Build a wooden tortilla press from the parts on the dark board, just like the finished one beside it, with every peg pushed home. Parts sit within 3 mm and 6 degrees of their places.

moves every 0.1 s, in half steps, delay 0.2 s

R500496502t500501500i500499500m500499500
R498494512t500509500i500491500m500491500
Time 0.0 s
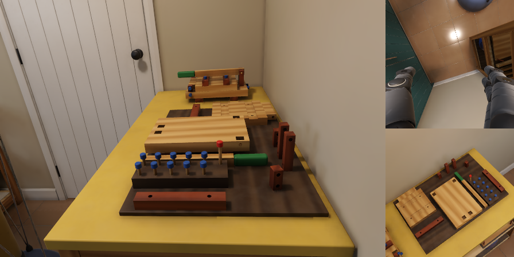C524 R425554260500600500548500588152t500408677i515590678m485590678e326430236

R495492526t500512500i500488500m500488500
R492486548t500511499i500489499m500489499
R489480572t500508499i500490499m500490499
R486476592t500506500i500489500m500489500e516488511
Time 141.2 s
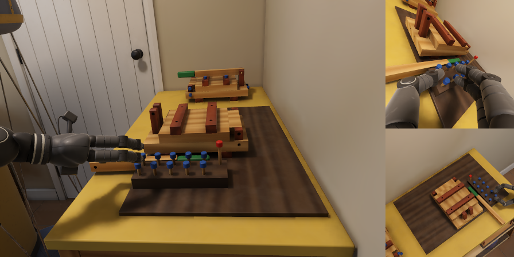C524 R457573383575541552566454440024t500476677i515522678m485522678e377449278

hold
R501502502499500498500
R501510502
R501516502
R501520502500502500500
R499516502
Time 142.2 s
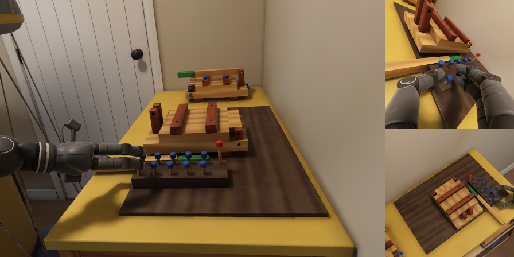C524 R457578383576540551565454440024t500476677i515522678m485522678e379454280

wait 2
R498498501t500506500i500495500m500496500
R498500501
Rt500506500i500495500m500496500
Rt500506500i500495500m500496500
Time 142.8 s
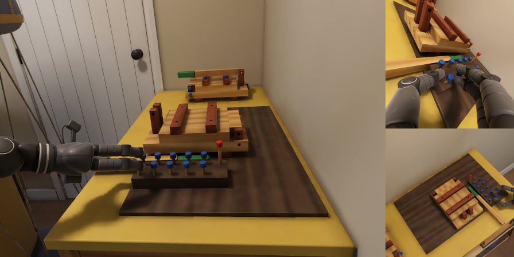C524 R457579383576540551565454440015t500481677i515518678m485519678e379454280

Rt500506500i500495500m500496500
Rt500506500i500495500m500495500
Rt500500499i500495500m500501500
Rt500499499i500495500m500500499
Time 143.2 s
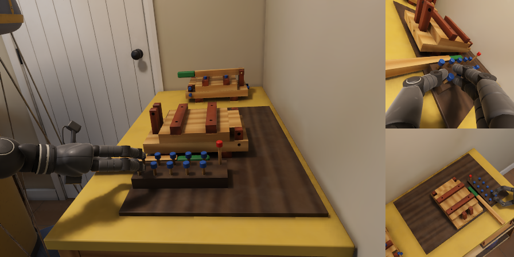C524 R457579383576540551565454440007t500486678i515513678m485518679e379454280

R499496502i500495500
R499494502t500506498i500498499m500495499
R498484501t500515494i500493496m500489496
R498472501t500522490i500487493m500482494
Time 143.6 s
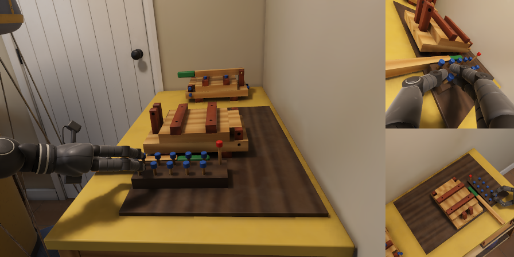C524 R457578383576540551565454440004t500486676i515508677m485518678e379454280

R498452501498494501500t500521490i500487494m500480492
R501432502496488501500t500518491m500478491
R506408500491476504500m500476490
R508390500488462509500
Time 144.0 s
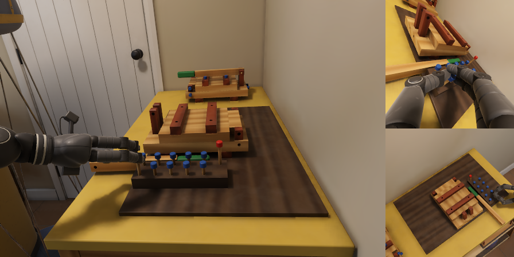C524 R457569383574541553567453443000t500491675i515502674m485519679e375445277

R510380499484454510500
R510380499482450509500
R512382499480446509500
R515384500479444507500
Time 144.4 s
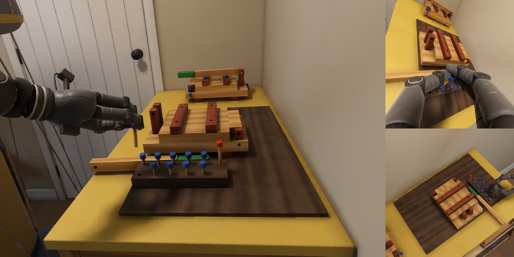C524 R459546383553552567583452471000t500491675i515501674m485519679e363421271

R525400500477442506500
R535424501474440503500
R549452504473438499500
R558476508472436497500
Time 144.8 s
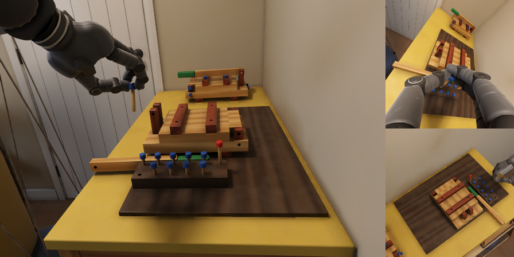C524 R463526383523565573587454514000t500491675i515501674m485519679e361416270

R565488510471432493500e643562543
R567492512472430489500e655552557
R571490511471422485500
R572490514473424482500
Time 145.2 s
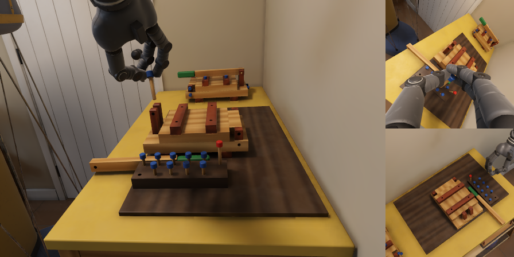C524 R475524383496577564568456558000t500491675i515501674m485519679e385427278

R566494514476428479500
R561494511479430474500
R561494511485430473500
R560496509489430472500
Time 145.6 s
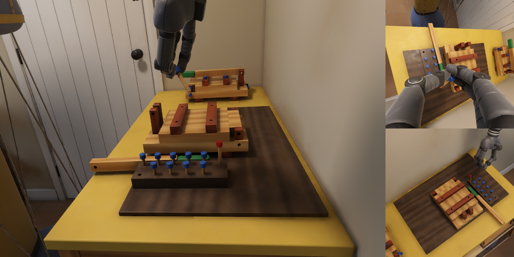C524 R489524384480588543521461590000t500491675i515501674m485519679e414431293

R560498509491430471500t500516492m500475489e573488558
R560498509494432470500e558474547
R560496509501432471500e552452540
R560496507505432470500e542438533
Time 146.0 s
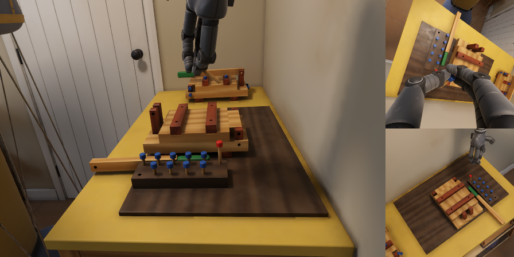C524 R502524385481594529467466588000t500491675i515501674m485519679e429428304

R559496505509434471500e536434528
R557500504511434472500
R550514503514434474500e527478524
R540542502517436477500
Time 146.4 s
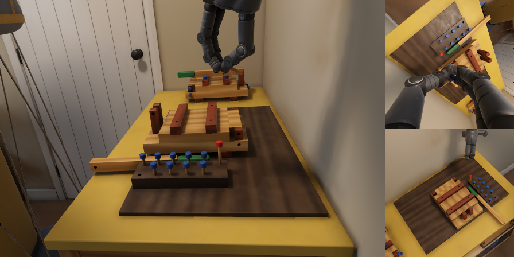C524 R516524386486595527423473557000t500491675i515501674m485519679e436416310

R530572503520438480500
R515606502521440486500
R509624502522444488500
R506630500524444490500
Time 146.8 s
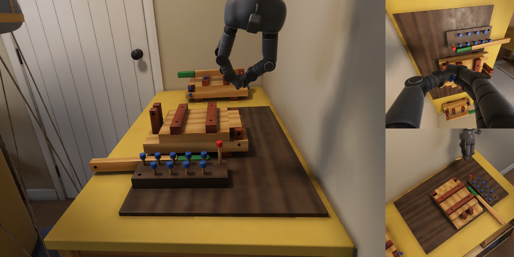C524 R523539387484593534403479512000t500491675i515501674m485519679e442420317

R504626501523446492500
R503620505521448494500
R505600511519456495500
R503570518514470496500t500515493m500474488
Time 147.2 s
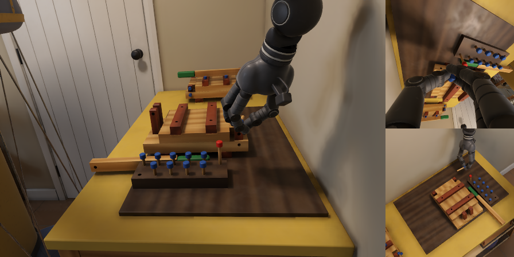C524 R525566387473587541406485470000t500491675i515501674m485519679e452434332

R501538518506482498500
R498512515501492498500
R497500511
R495496505
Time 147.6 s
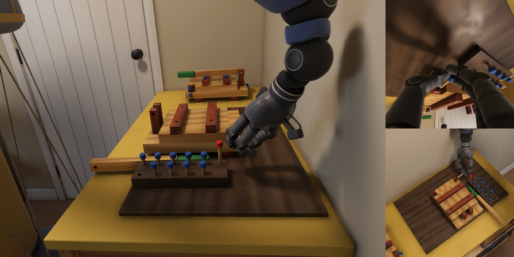C524 R526577390467584542412489454000t500490675i515500674m485518678e458440344

hold
hold
hold
hold
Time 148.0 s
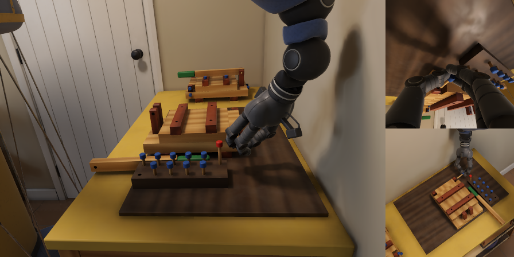C524 R526577391468585542412489454000t500490675i515500674m485518678e458440344

hold
hold
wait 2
R497496503498506501500
R497494505498510501500
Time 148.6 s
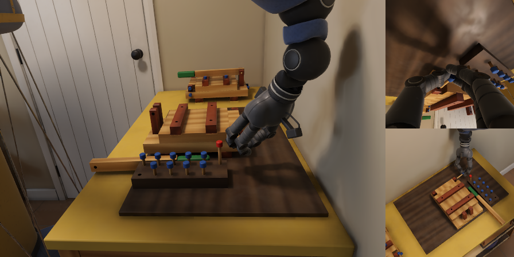C524 R526577391468585542412489454000t500490675i515500674m485518678e458440344

R495494505498510501500
R494496510
R495498512500504500500
R494500510
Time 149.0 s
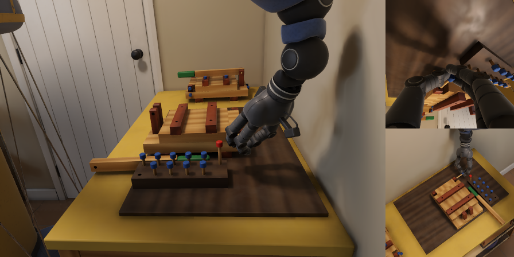C524 R526576391470585543409488460000t500490675i515500674m485518678e457441341

R494498508
R496496507
R498496507
R498496507
